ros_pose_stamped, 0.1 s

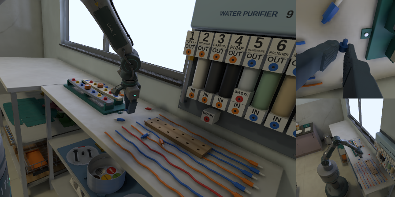R 605 164 882, 21 28 -94, 0 96 29, 14. Base. Camera 292 -493 1197, 50 80 -33, 87 -48 15
pose: {position: {x: 0.6045, y: 0.1645, z: 0.8821}, orientation: {x: 0.017, y: 0.984, z: 0.143, w: 0.104}}
gripper: {position: 0.0135}
base: {forward: 0.0000, left: 0.0000, turn_left: 0.000}

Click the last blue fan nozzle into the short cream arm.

pose: {position: {x: 0.6124, y: 0.1633, z: 0.8826}, orientation: {x: 0.175, y: 0.968, z: 0.123, w: 0.129}}
gripper: {position: 0.0091}
